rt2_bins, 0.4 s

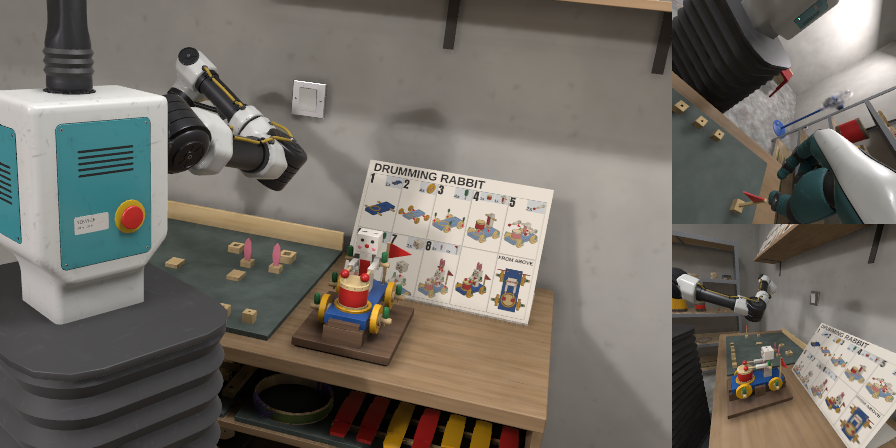R 397 -382 243, 23 22 -95, -35 93 13, 6, tips 15 31 125, 16 62 126, 6 43 74, -10 40 66, -22 39 59. Base. Camera -980 523 690, 63 -71 -32, -72 -69 9

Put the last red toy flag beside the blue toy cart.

0 128 128 128 128 128 128 239 128 128 128 128 128 128 128 128 128 128 128 128 128 128 128 136 130 155
